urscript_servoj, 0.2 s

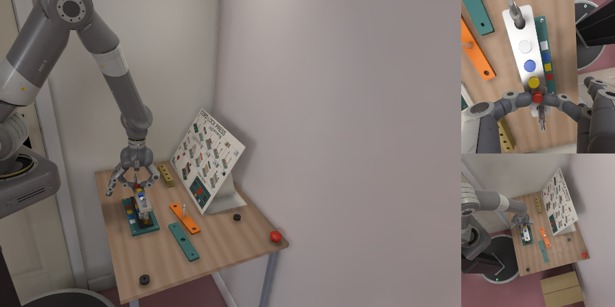R joints 45 28 27 134 -34 31 -139, 404 -121 880, -4 3 -100, -71 70 5, 16, tips 0 -22 157, 30 96 176, 0 17 160, -30 95 176. Torso joints 789. Base. Camera -228 -884 1543, 77 45 -46, 54 -84 9
servoj([0.7789, 0.4816, 0.4710, 2.3362, -0.6018, 0.5377, -2.4207])
rq_move(228)
set_thumb([0.000, -0.022, 0.157])
set_index([0.030, 0.096, 0.176])
set_middle([0.000, 0.017, 0.160])
set_ring([-0.030, 0.095, 0.176])
set_torso([0.789])
set_base([0.000, 0.000, 0.0000])

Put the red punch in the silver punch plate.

rq_move(216)
set_thumb([0.000, -0.027, 0.157])
set_index([0.030, 0.095, 0.176])
set_middle([0.000, 0.021, 0.159])
set_base([0.000, 0.000, 0.0002])
